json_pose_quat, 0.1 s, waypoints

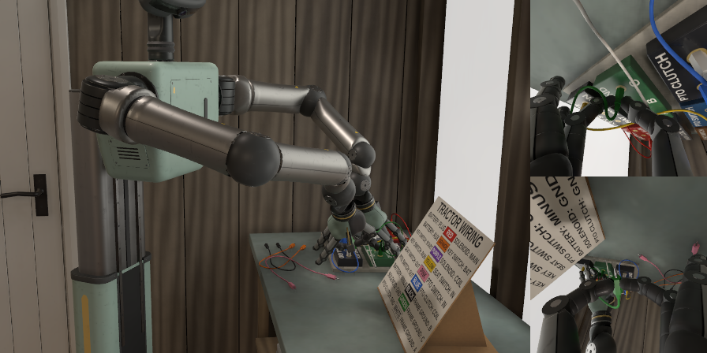R 487 199 149, 1 64 -77, -91 -32 -28, 6, tips 0 -15 129, 23 94 137, 0 9 132, -23 92 138. L 506 472 71, 24 37 -89, -92 37 -10, 4, tips 0 11 143, 23 -78 145, 0 -10 146, -23 -78 145. Base. Camera 824 -1216 606, -37 91 -19, 92 38 1
{"right": {"position": [0.487, 0.199, 0.149], "rotation": [0.290, -0.791, 0.508, 0.181], "gripper": 0.006, "thumb": [0.000, -0.015, 0.129], "index": [0.023, 0.094, 0.137], "middle": [0.000, 0.009, 0.132], "ring": [-0.023, 0.092, 0.138]}, "left": {"position": [0.506, 0.472, 0.071], "rotation": [0.212, -0.555, 0.800, 0.087], "gripper": 0.004, "thumb": [0.000, 0.011, 0.143], "index": [0.023, -0.078, 0.145], "middle": [0.000, -0.010, 0.146], "ring": [-0.023, -0.078, 0.145]}, "base": [0.000, 0.000, 0.000]}

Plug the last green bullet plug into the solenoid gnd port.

{"right": {"position": [0.488, 0.200, 0.148], "rotation": [0.286, -0.792, 0.507, 0.184], "gripper": 0.002, "thumb": [0.000, -0.013, 0.128], "index": [0.023, 0.098, 0.134], "middle": [0.000, 0.007, 0.131], "ring": [-0.023, 0.098, 0.133]}, "left": {"position": [0.505, 0.473, 0.058], "rotation": [0.209, -0.554, 0.801, 0.088], "gripper": 0.000, "thumb": [0.000, -0.015, 0.128], "index": [0.023, -0.077, 0.146], "middle": [0.000, 0.031, 0.118], "ring": [-0.023, -0.077, 0.145]}}
